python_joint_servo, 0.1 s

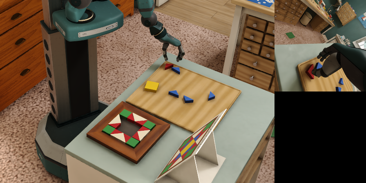R joints -46 32 134 -27 -14, 371 334 61, 16 -4 -99, 54 84 5, 40, tips 15 19 125, 23 74 125, 6 74 126. Torso joints 644. Base. Camera 1789 -756 1352, -64 41 -65, 51 86 4
arm.servo_j([-0.807, 0.550, 2.347, -0.467, -0.237])
arm.gripper.move(0.040)
arm.move_thumb(0.015, 0.019, 0.125)
arm.move_index(0.023, 0.074, 0.125)
arm.move_middle(0.006, 0.074, 0.126)
torso.move(0.644)
base.move(0.000, 0.000, 0.000)

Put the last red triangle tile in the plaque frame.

arm.servo_j([-0.800, 0.547, 2.370, -0.461, -0.271])
arm.gripper.move(0.035)
arm.move_thumb(0.015, 0.021, 0.124)
arm.move_index(0.023, 0.072, 0.125)
arm.move_middle(0.006, 0.072, 0.125)
